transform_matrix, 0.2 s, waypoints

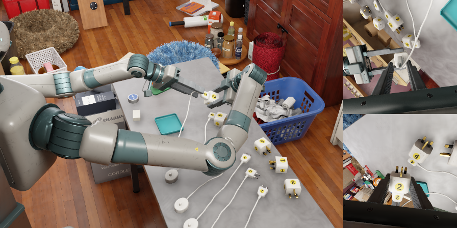R 669 -428 118, 20 64 -74, -88 -22 -42, 49. L 638 -380 158, 43 -73 -53, 19 64 -74, 35. Camera -546 -887 1151, 67 35 -65, 45 -89 -2
right matrix: 0.430 -0.881 0.197 0.669 -0.736 -0.215 0.642 -0.428 -0.523 -0.421 -0.741 0.118; gripper: 0.049
left matrix: -0.882 0.192 0.430 0.638 -0.218 0.643 -0.734 -0.380 -0.417 -0.741 -0.526 0.158; gripper: 0.035

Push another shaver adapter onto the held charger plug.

right matrix: 0.453 -0.874 0.179 0.681 -0.757 -0.270 0.595 -0.439 -0.472 -0.405 -0.783 0.107; gripper: 0.037
left matrix: -0.883 0.191 0.429 0.615 -0.218 0.642 -0.735 -0.341 -0.416 -0.742 -0.525 0.186
